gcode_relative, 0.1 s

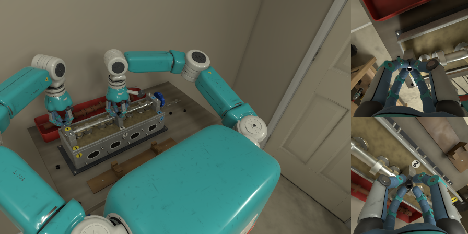R 469 -35 167, 0 -1 -100, 6 100 -1, 21, tips 0 -17 123, 17 0 123, 0 17 123, -17 0 123. L 530 151 168, 0 0 -100, 40 -92 0, 9, tips 0 12 122, 11 0 123, 0 -11 123, -11 0 123. Base. Camera -132 300 732, 52 -57 -64, -66 -74 12

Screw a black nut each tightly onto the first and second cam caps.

T1 G91 G1 X-0.4 Y-0.4 Z0.1 A-0.1 B0.0 C11.5 S21.0
T2 G91 G1 X0.0 Y0.0 Z0.0 A0.0 B0.0 C-11.1 S0.0
